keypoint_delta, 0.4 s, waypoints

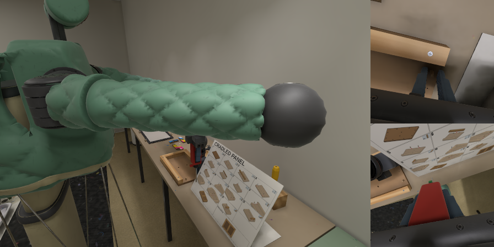R 35 466 793, -1 100 0, 33 0 -94, 42. L 63 685 968, 0 100 0, 45 0 -89, 21. Base. Camera 1515, -1 36 93, 100 3 0

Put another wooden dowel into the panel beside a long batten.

R500499500503501490497501509 L499478503514500474486500527 B500500500
